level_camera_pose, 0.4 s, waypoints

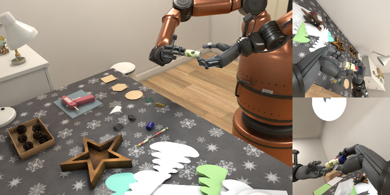R 98 346 855, 76 -7 -65, -58 -52 -62, 17, tips 12 23 104, 20 53 105, 5 53 105, -8 36 47. L 155 338 817, -84 0 54, 46 -52 72, 38, tips 13 -14 104, 20 -65 105, 5 -65 105, -9 -34 55. Camera 642, -5 51 86, 100 10 0
R524587464576493435442448438017t500500500i500500500m500500500r500500500 L539585454416500554546448572038t500500500i500500500m500500500r500500500

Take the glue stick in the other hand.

R522587466576493435442448438002t501515496i499491497m500492497r500499501 L545586449418503557549452573039i500499500
